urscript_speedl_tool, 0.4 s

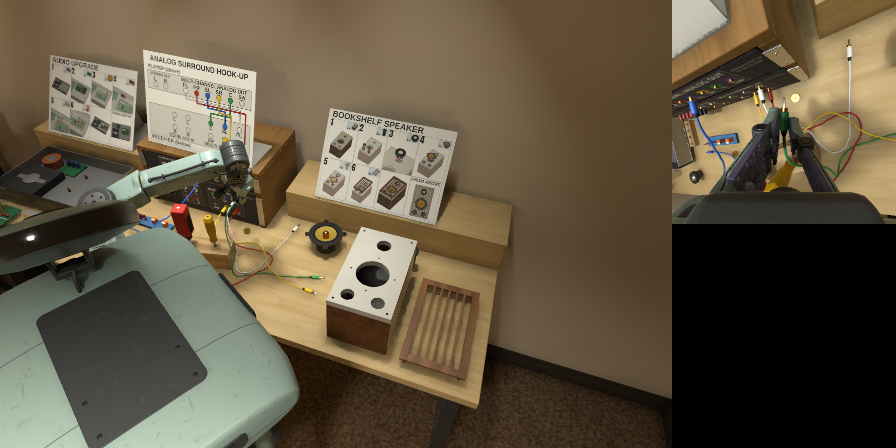R -298 911 1098, -13 90 41, 76 36 -54, 11. Base. Camera 1921, 0 68 73, 100 -1 0

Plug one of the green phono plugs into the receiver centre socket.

speedl(in_tool([-0.029, -0.195, 0.130, 0.43, -0.21, -0.34]), a=5)
rq_move(254)
set_base([0.000, 0.000, 0.000])
